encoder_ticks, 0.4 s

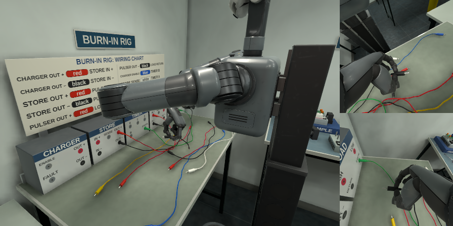R joints 66 89 -78 116 -108 89 -9, 457 -329 119, 37 10 -92, -45 -85 -27, 0, tips 17 34 107, 25 56 108, 6 45 63, -13 42 57. L joints 67 51 -73 116 -87 100 85, 330 102 128, 32 25 -91, 94 -1 33, 0, tips 16 -42 106, 25 -62 108, 6 -45 64, -13 -42 57. Torso joints 672. Base. Camera -53 717 495, 49 -80 -33, -85 -52 0
2804,3056,1165,3372,817,3063,1943,0,17,34,107,25,56,108,6,45,63,-13,42,57,2811,2627,1214,3371,1061,3184,3016,0,16,-42,106,25,-62,108,6,-45,64,-13,-42,57,672,0,0,2048

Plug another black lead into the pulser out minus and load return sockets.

2804,3099,1173,3389,833,3042,1897,0,19,41,104,25,49,105,6,45,63,-13,42,57,2848,2569,1217,3324,1058,3204,2963,0,21,-56,98,24,-49,101,6,-44,64,-13,-42,57,672,0,0,2048
